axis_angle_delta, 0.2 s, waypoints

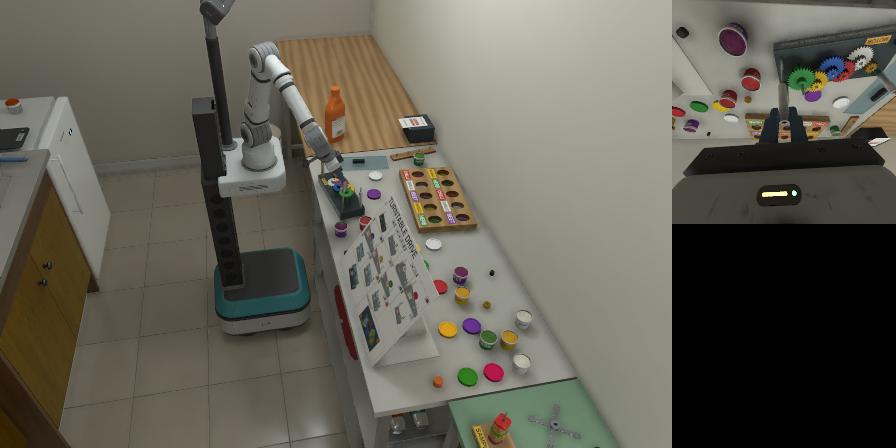R 365 -381 214, 45 5 -89, -12 99 -1, 14. Base. Camera 24 -1991 1462, 14 73 -67, 98 -18 1

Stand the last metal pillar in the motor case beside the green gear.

position: 0.0 0.0 -0.7; gripper: 1.0
base: 0.0 0.0 0.0
